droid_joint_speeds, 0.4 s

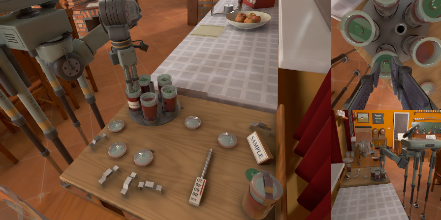R joints -74 104 59 133 -122 -102 60, 516 17 129, 0 0 -100, 80 -60 0, 21. Torso joints 542. Base. Camera 888 -457 504, -34 67 -66, 91 40 -7

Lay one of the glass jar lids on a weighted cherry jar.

[0.15, 0.15, -0.13, -0.08, -0.18, 0.00, -0.04, 0.49, 0.001, 0.000, 0.000, 0.000]
